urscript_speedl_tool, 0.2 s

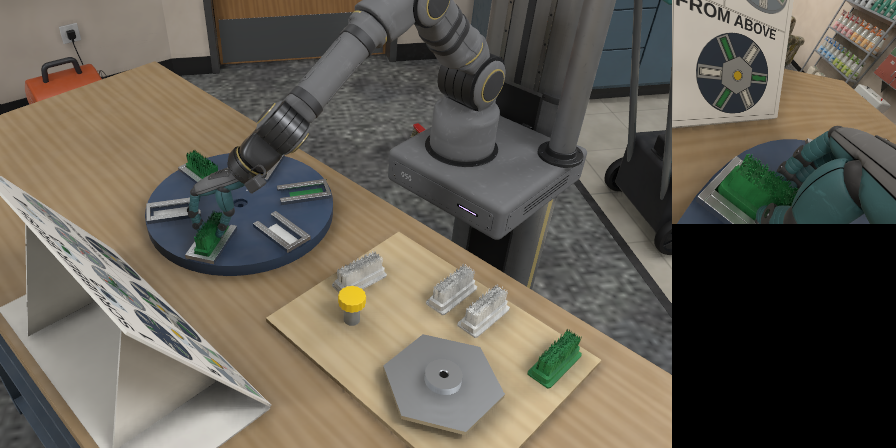R -206 678 815, -11 96 -24, -96 -4 28, 16, tips 13 24 104, 17 53 105, 4 53 105. Base. Camera 726, 0 63 77, 100 0 0

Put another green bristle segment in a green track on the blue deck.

speedl(in_tool([-0.005, 0.003, -0.007, 0.00, 0.00, 0.00]), a=5)
rq_move(245)
set_thumb([-0.019, -0.180, 0.090])
set_index([0.003, 0.121, 0.061])
set_middle([-0.002, 0.061, 0.027])
set_base([0.000, 0.000, 0.00])
